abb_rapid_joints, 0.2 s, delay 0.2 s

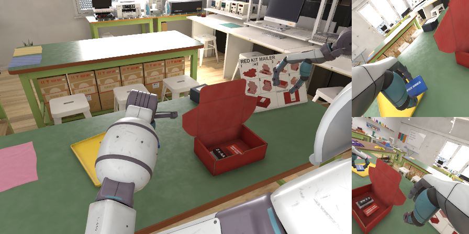R joints 35 44 8 128 58 -83 15, 613 -313 288, 13 22 -97, 95 25 18, 45, tips 21 25 153, 30 91 155, 5 91 155. L joints 56 40 -32 105 37 -74 15, 756 231 119, 3 7 -100, -94 33 0, 45, tips 22 -24 153, 30 -89 154, 5 -90 154. Torso joints 467. Base. Camera 54 486 685, 75 -41 -53, -48 -88 -1
T_ROB_R: MoveAbsJ [35.2,44.1,7.7,128.5,58.1,-82.5,15.4], vmax, fine, tool0;
T_ROB_R: g_MoveTo 45.1;
T_ROB_R: Set_thumb [21.0,25.2,153.3];
T_ROB_R: Set_index [30.1,90.5,154.6];
T_ROB_R: Set_middle [5.4,90.8,154.8];
T_ROB_L: MoveAbsJ [55.8,39.6,-32.0,105.2,37.0,-73.9,14.9], vmax, fine, tool0;
T_ROB_L: g_MoveTo 45.0;
T_ROB_L: Set_thumb [21.5,-24.3,152.9];
T_ROB_L: Set_index [30.1,-89.5,154.4];
T_ROB_L: Set_middle [5.5,-89.9,154.4];
Set_torso [466.8];
Set_base [0.0,0.0,0.0];

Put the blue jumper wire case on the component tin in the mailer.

T_ROB_R: MoveAbsJ [35.2,44.1,7.6,128.4,58.0,-82.6,15.4], vmax, fine, tool0;
T_ROB_R: g_MoveTo 45.3;
T_ROB_R: Set_thumb [21.2,24.9,153.3];
T_ROB_R: Set_index [30.1,90.6,154.6];
T_ROB_R: Set_middle [5.4,90.9,154.7];
T_ROB_L: MoveAbsJ [55.1,43.1,-34.8,114.2,54.2,-72.7,-4.1], vmax, fine, tool0;
T_ROB_L: g_MoveTo 30.3;
T_ROB_L: Set_thumb [22.3,-38.2,150.5];
T_ROB_L: Set_index [30.0,-79.9,152.6];
T_ROB_L: Set_middle [5.6,-84.6,153.2];
Set_base [0.1,-0.1,0.0];
